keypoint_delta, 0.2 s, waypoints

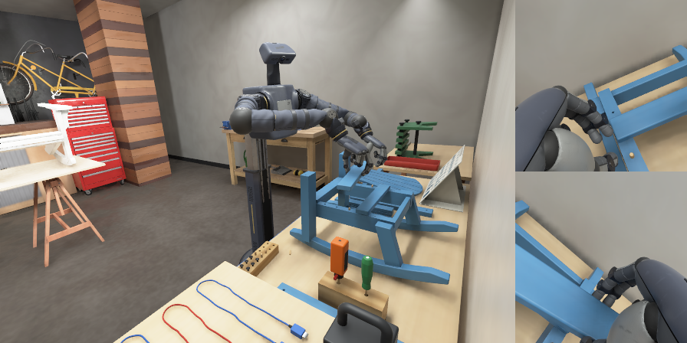R 344 304 890, 0 100 0, 83 0 -55, 41, tips 15 17 124, 24 73 125, 6 73 125, -10 43 56, -22 42 51. L 517 357 1133, -22 94 -26, -77 -1 64, 17, tips 15 -31 124, 24 -62 125, 6 -63 125, -10 -40 66, -21 -39 60. Base. Camera 664, -2 30 95, 100 7 0

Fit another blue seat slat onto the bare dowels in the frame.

R524532535513500494487500508t502522496i499490498m500488497r500499500l501500500 L500501500496499504503499498t500500500i500500500m500500500r500500500l500500500
